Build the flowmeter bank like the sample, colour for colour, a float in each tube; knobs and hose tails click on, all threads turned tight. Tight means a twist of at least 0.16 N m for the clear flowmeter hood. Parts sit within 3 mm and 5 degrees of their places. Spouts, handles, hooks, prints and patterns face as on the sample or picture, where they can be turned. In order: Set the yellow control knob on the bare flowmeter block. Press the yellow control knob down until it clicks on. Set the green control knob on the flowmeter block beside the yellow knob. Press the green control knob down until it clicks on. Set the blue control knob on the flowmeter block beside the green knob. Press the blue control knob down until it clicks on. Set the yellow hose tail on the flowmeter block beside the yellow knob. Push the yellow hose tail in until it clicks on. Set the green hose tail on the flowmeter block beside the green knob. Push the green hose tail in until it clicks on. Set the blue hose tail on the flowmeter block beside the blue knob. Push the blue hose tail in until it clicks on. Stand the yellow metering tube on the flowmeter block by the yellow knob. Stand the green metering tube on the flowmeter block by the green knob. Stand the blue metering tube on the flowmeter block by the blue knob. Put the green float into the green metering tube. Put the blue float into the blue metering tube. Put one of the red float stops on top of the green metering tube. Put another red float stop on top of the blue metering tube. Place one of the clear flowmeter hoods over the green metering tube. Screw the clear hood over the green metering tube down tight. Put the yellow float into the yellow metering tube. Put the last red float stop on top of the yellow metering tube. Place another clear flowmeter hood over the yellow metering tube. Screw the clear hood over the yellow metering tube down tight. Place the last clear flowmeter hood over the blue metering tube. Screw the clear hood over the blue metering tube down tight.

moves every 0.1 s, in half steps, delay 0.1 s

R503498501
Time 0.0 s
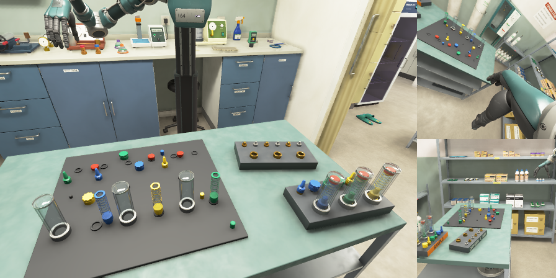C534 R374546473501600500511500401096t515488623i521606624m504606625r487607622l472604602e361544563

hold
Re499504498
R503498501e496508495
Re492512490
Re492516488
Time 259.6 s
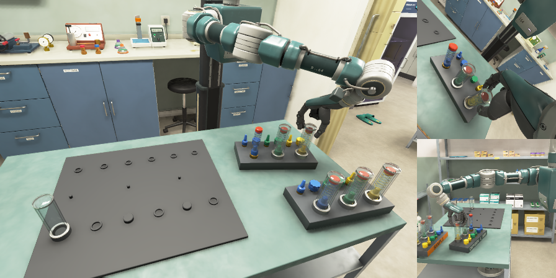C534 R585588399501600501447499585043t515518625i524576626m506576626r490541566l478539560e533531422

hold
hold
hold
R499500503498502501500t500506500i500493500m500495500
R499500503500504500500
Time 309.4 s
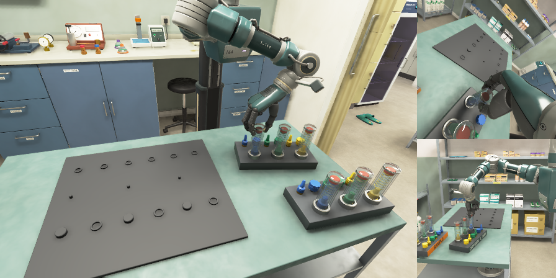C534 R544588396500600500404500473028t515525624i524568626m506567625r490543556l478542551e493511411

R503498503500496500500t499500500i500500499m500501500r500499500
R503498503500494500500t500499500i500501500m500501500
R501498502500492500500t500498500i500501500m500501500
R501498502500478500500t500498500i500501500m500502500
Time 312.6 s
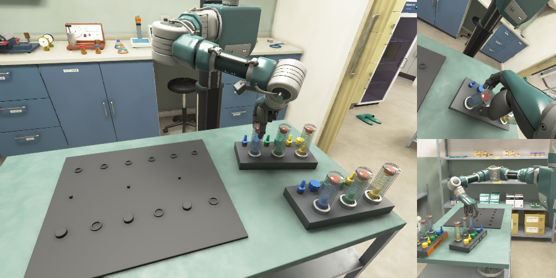C534 R544588397501600501493499600042t515518624i523576626m506575625r490540566l478540560e477530410

R501500502496390501500e570464500
R499496503497400503500e556450504
R501498502499420503500
R500500500498456501500e522480503
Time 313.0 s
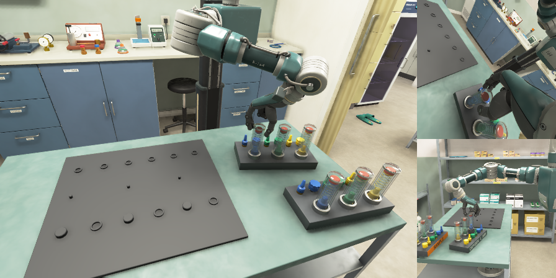C534 R544588397501600501427500569042t515518624i523576626m506575625r490540566l478540560e491523409

R498500501498484501500
hold
R501500504
R503498503500502500500t500504500i500495500m500496500
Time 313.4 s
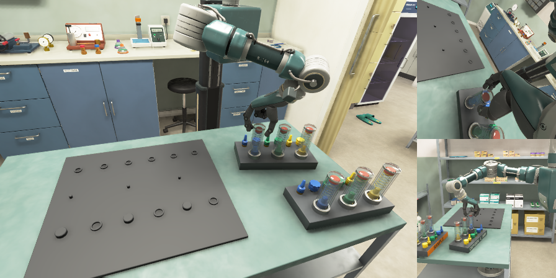C534 R544588396500600500419500559042t515518624i523576626m506575625r490540566l478540560e493520410

R501500504500504500500t500505500i500494500m500495500
R501500504500504500500t500505500i500494500m500495500
R499500504500504500500t500504500i500494500m500495500
R501498504500506500500t500499500i500494500m500495500
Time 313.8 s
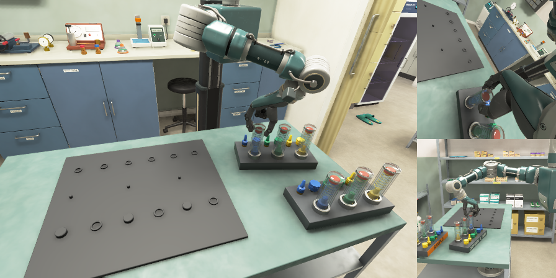C534 R544588396500600501420500560033t515522625i523570626m506570625r490540566l478540560e493521410

Ri500499500m500495500
R501500502498512501500t501507499i500496499m500498499
R501500502498534501500t502516497i499492498m500496498r500500498l501500498
R501500502500560500500t502523494i499489497m499492497r500500497
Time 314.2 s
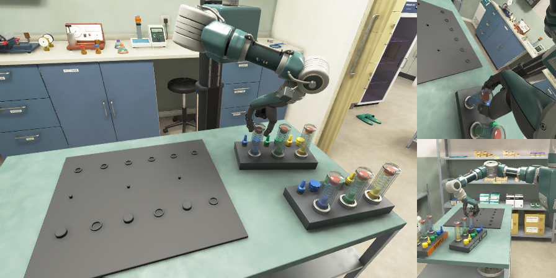C534 R544588396500600500425500566031t514522625i524568626m506568625r490540566l478540559e493521410

R501498502500586500500t503523493i498488496m499490496r500500497l501500497e463514498
R499498503500602500500t503523494i498487496r500500497
R499498504499610498500t504522494m500490496r500500497l500500498e429504503
R499498504499612498500r500500497l500500498
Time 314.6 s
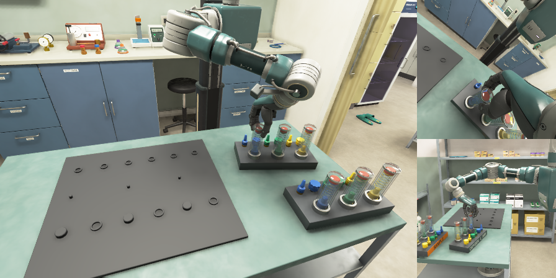C534 R544588396500600500478500598029t513524624i524567626m506567625r490540562l479540556e486524409

R499498504500612500500r500500497l500500498e408498514
R499498504502610499500
R499498504499610498500m500490497r500501497l500501498e401492527
R499498504499612498500
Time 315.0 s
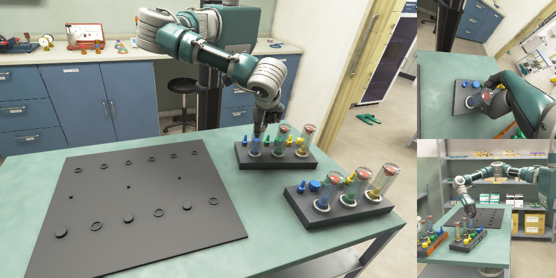C534 R544588396500600500555500584028t513524624i524567625m506567625r490540559l479540554e468523412

R499498504499612498500e413482536
R499498504499606498500t506522494r500501499l500501498
R500498506499590498500
R502498506500578500500e472460522
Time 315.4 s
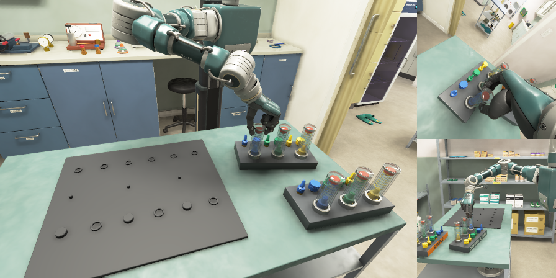C534 R544589396500600500598500521029t513524624i524567626m506568625r490542557l478541551e450520419

R502498506500570500500r499502499
R503498508498564501500
R501498508498560501500e492488507
R501498508498560501500e490516501
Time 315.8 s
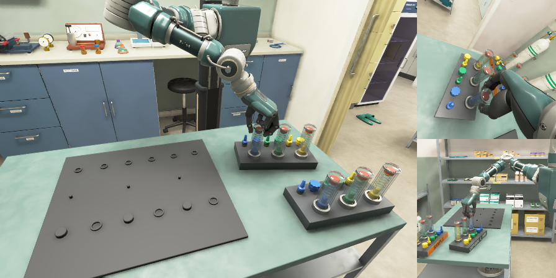C534 R544589396500600500596500472029t514524624i524567625m506567625r490543556l478542551e447511422

R501498508500564500500e492538496
R503498508498574501500e504550488
R502498506498586501500t507522494m500489496e516552480
R502498506498596501500
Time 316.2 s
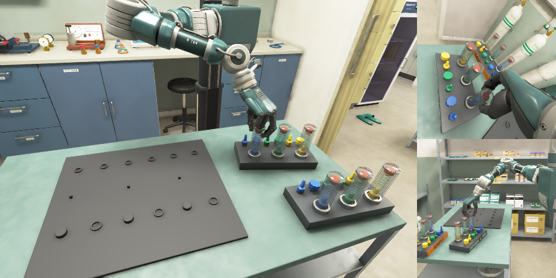C534 R544589396500600500571501430028t513524624i524567626m506568625r490543556l478542551e446517422

R502498506500604500500
R504498507498610501500e597498461
R504498507499612503500e606488464
R504498505501612502500e609490472
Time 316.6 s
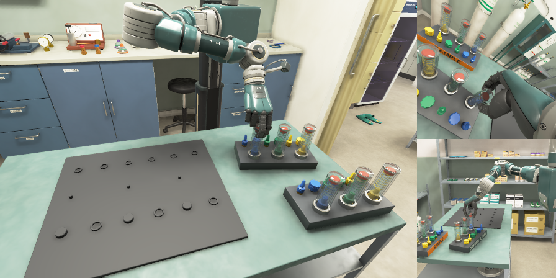C534 R544589396501600500504500400028t515524624i524567626m506567625r490543556l478542551e459521415

R504498505501612502500e605498479
R504498505501610502500e602480489
R504498505501610502500e597460499
R504498505501602502500e585448507
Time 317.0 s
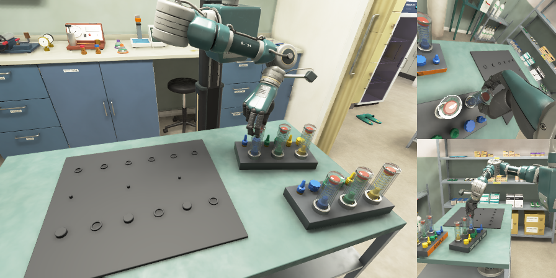C534 R544589396501600501431501427029t515524624i524568626m506567625r490543556l478542551e480518410

R503498503501590502500e564464508
R505498502501558502500
R503498503501524502500
R503498503
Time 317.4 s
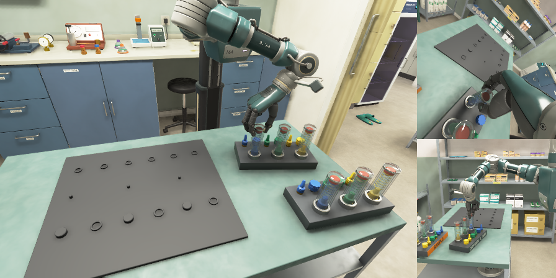C534 R544589396500600501404500473029t516524624i524568626m506567625r490543556l478542551e493511411

hold
Rt503519495i498488497m500491497
Rt501508499i499495499m500496499
R503498503500496500500t500499500i500501500m500501500
R503498503500494500500
R503498501498492501500t500498500i500501500m500501500
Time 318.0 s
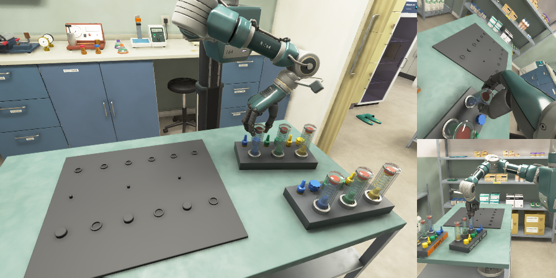C534 R544589396500600501404500473031t516523625i524569626m506569626r490543556l478542551e493511411

R503498501498474501500t500498500i500501500m500501500
R501498502500450500500t500496500i500504500m500504500
R501498504500420500500t500496500i499506499m500506499r500499502l500499501e463480504
R501500504499400498500i499504499r500498506l501498505
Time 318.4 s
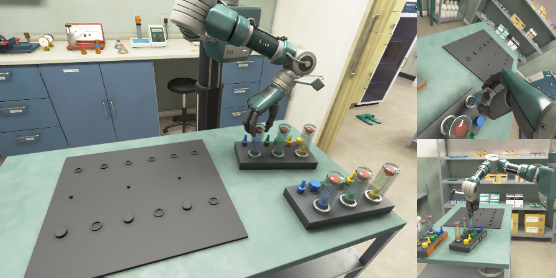C534 R544588396500600501411500455036t516521625i525572626m506572626r490543556l478542551e491510411

R499498504497388499500m500502500r500499504l501499504e425482509
R499498503498386501500r500499506l501499506
R499498503498386501500i500499500r500499505e398492518
R501498504500386500500r500498503l500499504e382518521
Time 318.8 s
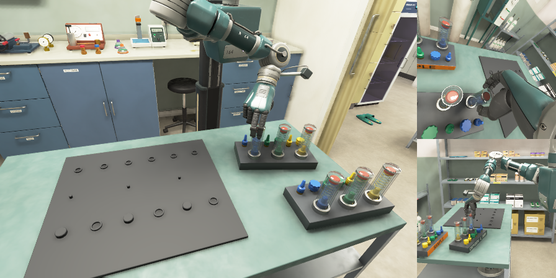C534 R544589396500600500466500406043t515518625i524576625m506576625r490542561l479540556e477507413

R501498504500386500500r500500502l500500502
R499500503500386500500r500500501
R500498500497398499500
R501498502499412498500
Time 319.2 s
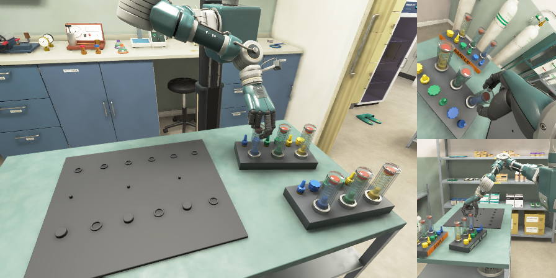C534 R544589397499600501546501411043t516518625i524575625m506576625r490541565l478539560e455511419

R501500502500422500500e470492519
R501500502500430500500
R502498499499436498500e485510505
R500498500499440498500e485540499
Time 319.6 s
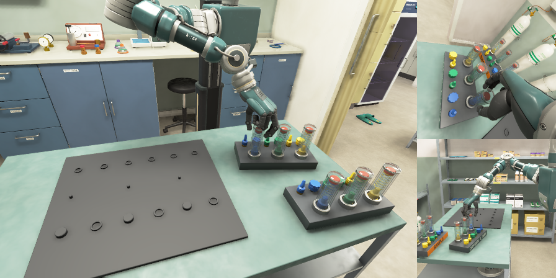C534 R544589397499600500588501452043t516518625i524575625m506576625r490540566l478539560e447510423

R498500501500438500500e488554496
R499500503500432500500e499564490
R501498504500426500500
R501498504499446498500
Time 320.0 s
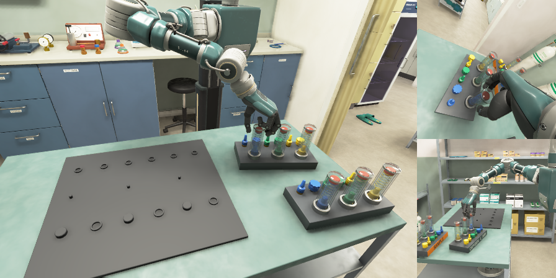C534 R544589396499600500600501495043t516518625i524575625m506576625r490540566l478539560e445520422

hold
hold
hold
hold
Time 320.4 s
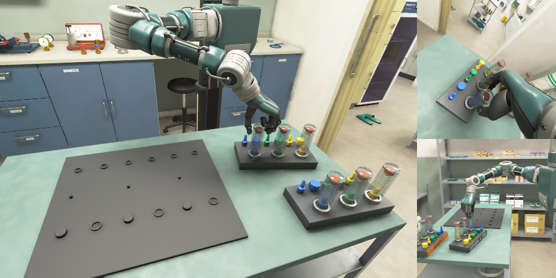C534 R544588396501600500598500518043t516518625i524575625m506576625r490540566l478539560e447523420

hold
R501500502
R499502503
hold
hold
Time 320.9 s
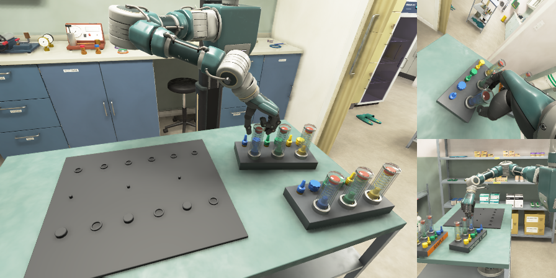C534 R544589396500600500598500518043t516518625i524575625m506576625r490540566l478539560e447523420

hold
Rt499505500i500496500m500496500
R501498504500504500500m500495500
Rt500505500i500496500m500495500
R501498502498504501500t500505500i500496500m500495500
R501500502498504501500t500505500i500496500m500499500
